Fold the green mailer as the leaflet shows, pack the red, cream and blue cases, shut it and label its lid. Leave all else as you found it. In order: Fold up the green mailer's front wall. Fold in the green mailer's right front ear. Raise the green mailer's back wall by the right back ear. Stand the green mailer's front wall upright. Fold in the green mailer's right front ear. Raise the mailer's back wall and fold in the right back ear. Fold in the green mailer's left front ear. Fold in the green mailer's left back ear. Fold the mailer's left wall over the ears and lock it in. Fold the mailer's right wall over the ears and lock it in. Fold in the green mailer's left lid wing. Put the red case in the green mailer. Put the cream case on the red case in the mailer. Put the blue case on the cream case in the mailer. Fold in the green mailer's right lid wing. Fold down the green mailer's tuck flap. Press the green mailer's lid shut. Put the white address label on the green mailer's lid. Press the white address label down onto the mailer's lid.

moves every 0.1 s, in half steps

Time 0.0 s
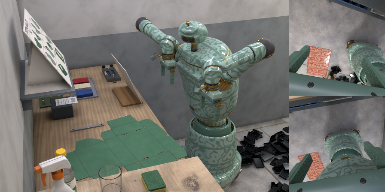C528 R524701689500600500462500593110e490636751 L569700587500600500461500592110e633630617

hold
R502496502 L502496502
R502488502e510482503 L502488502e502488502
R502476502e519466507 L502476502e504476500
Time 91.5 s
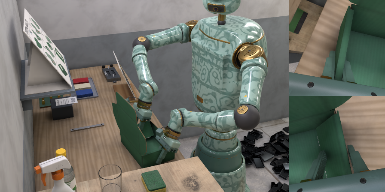C528 R481722581468593481454502589046e489637654 L506728534456587478454499589009e586657506

R487534509494500525488
R489524513501500518500
R491512515511500513491e507498483
R491506515517500511500e510492477
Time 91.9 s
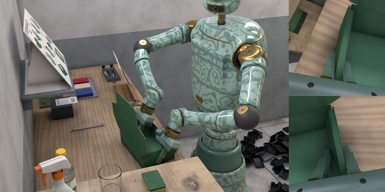C528 R479727582456587480453496588028e490639652 L506728534456587478454499589009e586657506

R488508521521500512490
R484510525523502514500
R486514523525502512490
R489512517519502508490
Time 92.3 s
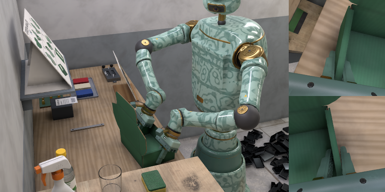C528 R478727585449585489454483587017e492638648 L506728534456587478454499589009e585657507

hold
hold
hold
R491520513508502503500
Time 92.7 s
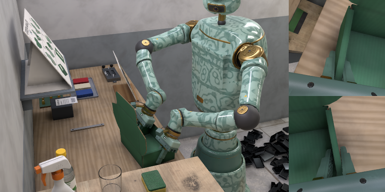C528 R478727585449585489453483587017e492638648 L506728534456587478454499589009e585657507

R493528513508502501505
R491536513
R493542511506504502510
R496536502491502493506
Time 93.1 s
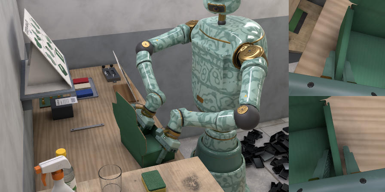C528 R478729585450586489454485587027e493641648 L506728534456587478454499589009e585657507

R501526490477502488500
R498524494479502492500
hold
hold
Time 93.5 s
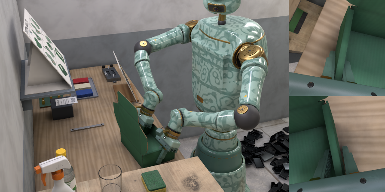C528 R479730584457588480454497589024e490641653 L506728534456587478454499589009e585657507

R490516505496500504500 L500508496
R489508507494500504484 L500504498
R489502511492500505500 L500502500
R489496513492498503500 L498498500
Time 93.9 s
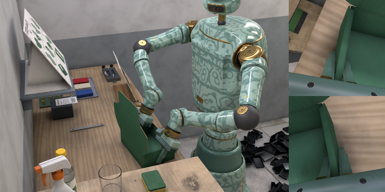C528 R479729585457588478454500589010e489641655 L506728535456587478454499589009e585657507

R491500507494498502497e495494510
R494500502e498496502
hold
hold
hold
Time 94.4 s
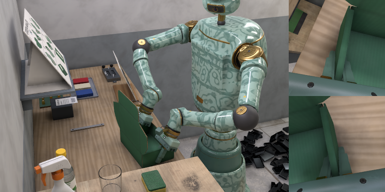C528 R478729585457587477454500589009e489640656 L505728535455587477454500589009e585657507

hold
B500496500
B501485500
L502500498 B503471500
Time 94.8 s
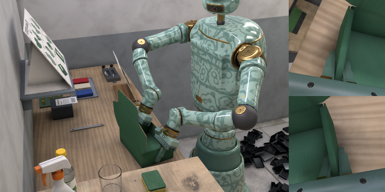C528 R477729588457587477454500589009e488640658 L504728538455587478454499589009e584657509

R493500511 B505457500
B506448500
B506444500
B505447500
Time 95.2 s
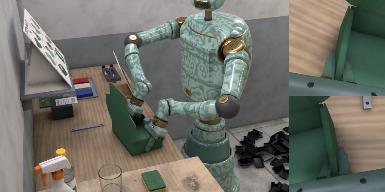C528 R465729609457587477454500589009e477640676 L492728558455587477454500589009e573657527

B504454500
B503465499
B502479499
hold
